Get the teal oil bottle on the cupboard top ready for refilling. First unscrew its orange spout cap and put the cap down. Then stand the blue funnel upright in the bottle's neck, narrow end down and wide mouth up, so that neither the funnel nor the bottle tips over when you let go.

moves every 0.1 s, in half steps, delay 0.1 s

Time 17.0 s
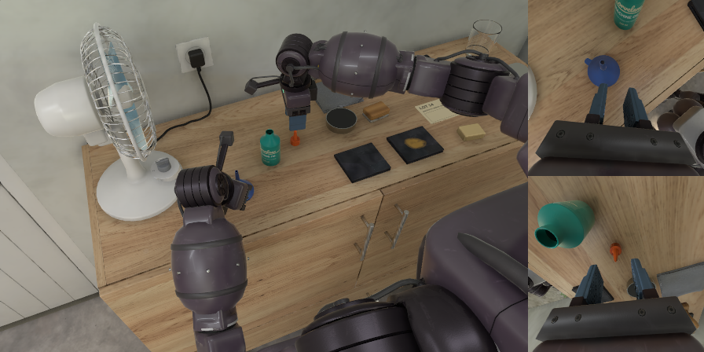C551 R509674430501600500487500599046e589626398 L475677379525581553591500458028e476684281

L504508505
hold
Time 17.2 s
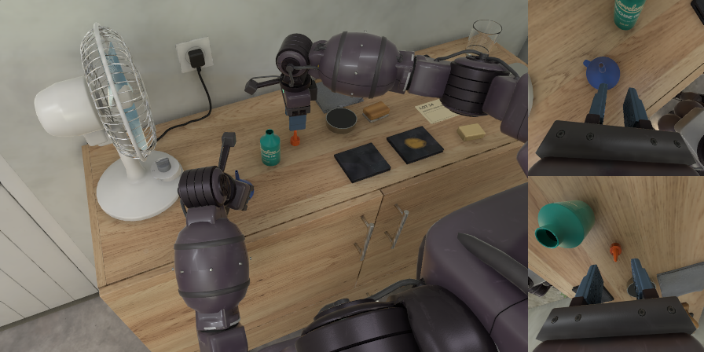C551 R509674430501600500487500599046e589626398 L476679380525581553591500458028e477685281

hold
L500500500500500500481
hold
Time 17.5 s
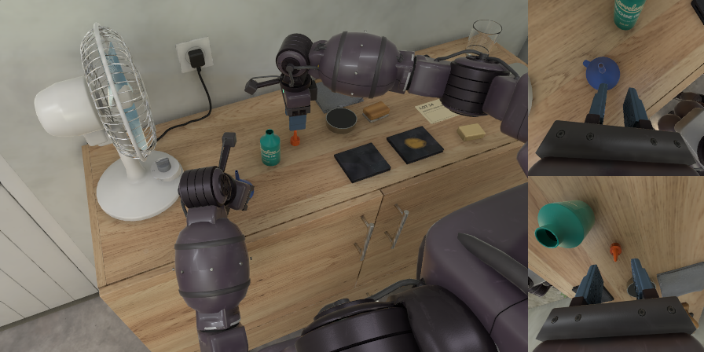C551 R509674430501600500487500599046e589626398 L476679380525581553591500458028e477685281

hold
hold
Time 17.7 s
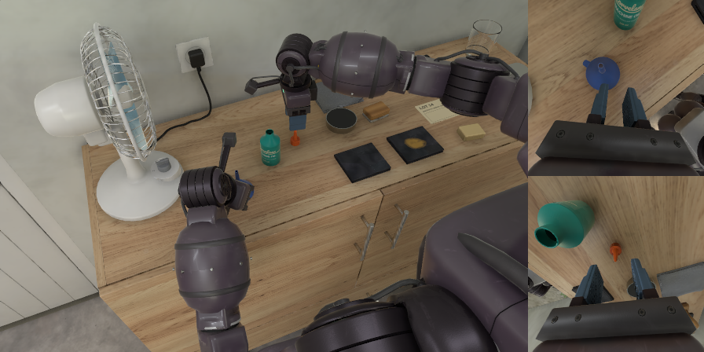C551 R509674430501600500487500599046e589626398 L476679380525581553591500458018e477685281

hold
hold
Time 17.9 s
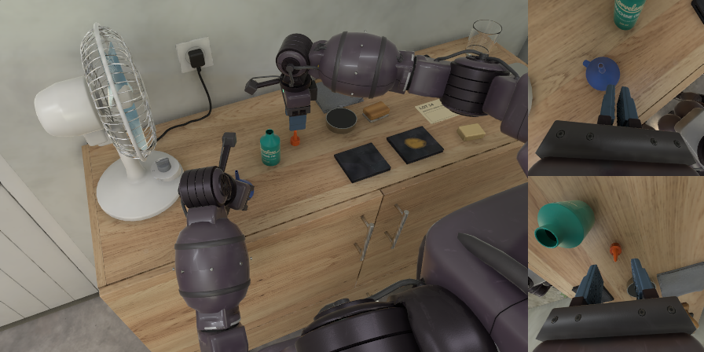C551 R509674430501600500487500599046e589626398 L476679380525581553591500458008e477685281

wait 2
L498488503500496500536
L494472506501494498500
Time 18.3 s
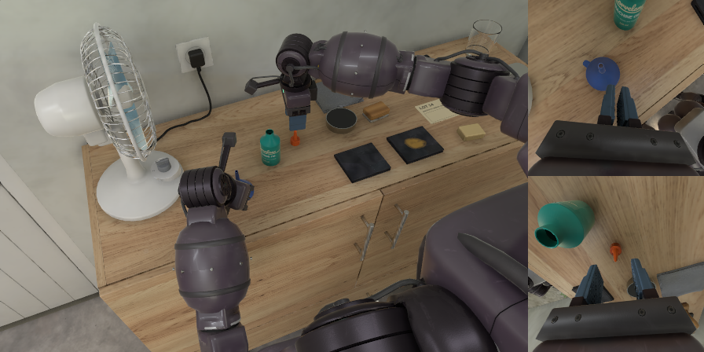C551 R509674430501600500487500599046e589626398 L476679380525581553591500458008e477685281

L486454515503490499500
L481450523503488499520
